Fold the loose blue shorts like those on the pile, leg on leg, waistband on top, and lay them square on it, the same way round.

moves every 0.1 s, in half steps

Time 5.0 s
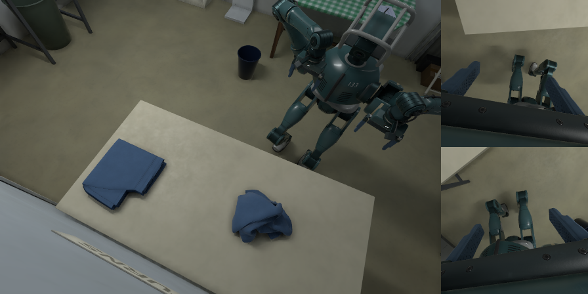C562 R600696436500600499425500566110e578658507 L657698368499600499425500567110e728665382

hold
B503499501
B510496505
B519492510
B529488515
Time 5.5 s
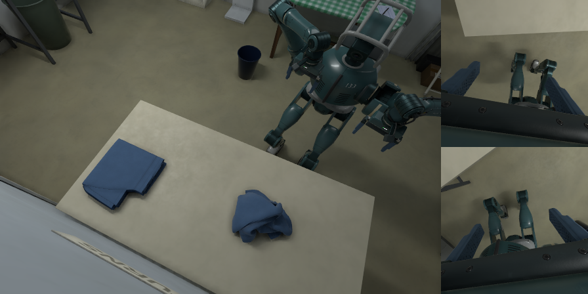C562 R595696432500600499424500564110e573658504 L654698365499600499424500565110e726665381

B538485519
B546482522
B551480525
B556479528
B559478530
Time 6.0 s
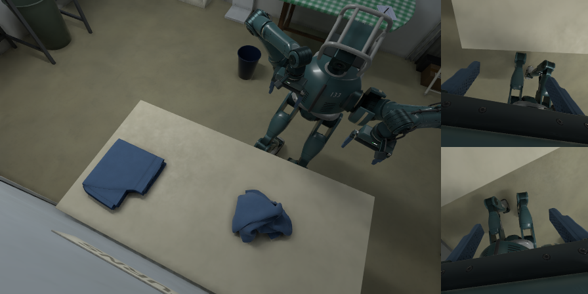C562 R574696410500600499418500557110e547658481 L639698349499600499418500557110e710665372

B561477530
B561477530
B559477529
B557478528
B552480526
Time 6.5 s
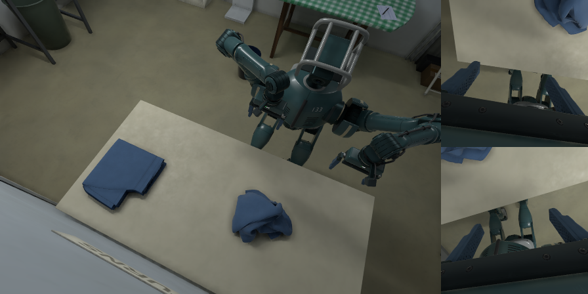C562 R551696382500600499412500547110e517658448 L623698329500600499412500548110e691665359

B546483523
B538485519
B529488515
B521492511
B512496506
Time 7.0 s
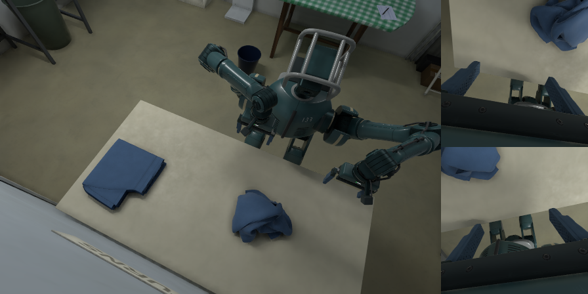C562 R541696365500600499409500542110e501658428 L616698317500600499409500542110e681665351

hold
hold
hold
hold
hold
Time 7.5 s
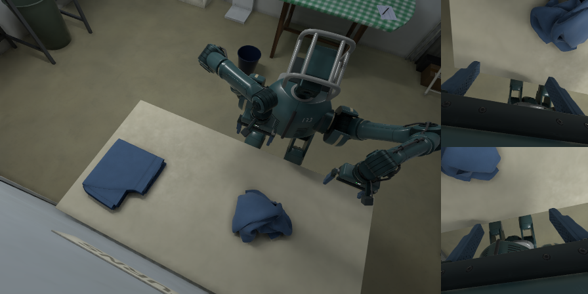C562 R541696365500600499409500542110e500658427 L616698317500600499409500542110e680665350

hold
L498502497500504500500
L494504492500510500497e497510485
L490504490498514501500e496518476
L489506488500518503497e494520475
L486510483500524503500e491516477
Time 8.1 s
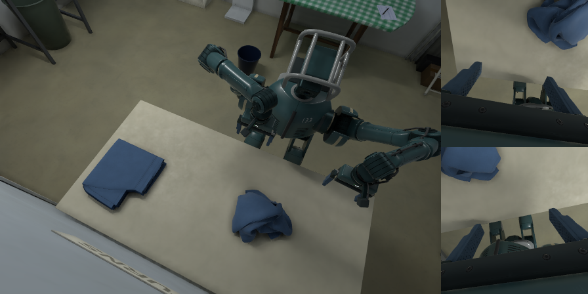C562 R541696365500600499409500542110e500658427 L615699315499600499414500552105e679668346

L483512480498528501496
L481514479498532501500
L479516478500534503497
L478518476500534503500
L479520478500534503497
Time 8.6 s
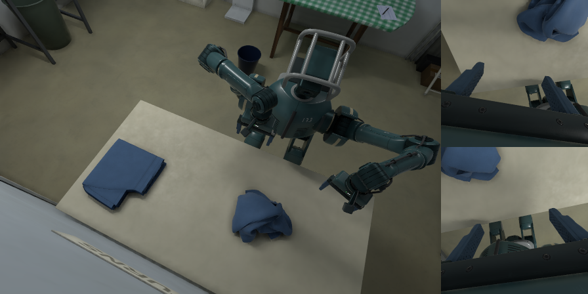C562 R541696365500600499409500542110e500658427 L609703308497600499434499575098e675671340

L479522478498534501500
L479522478497532502496e485508486
L478522479498534504500e486508488
L479524481500534503497
L479526481500534503500
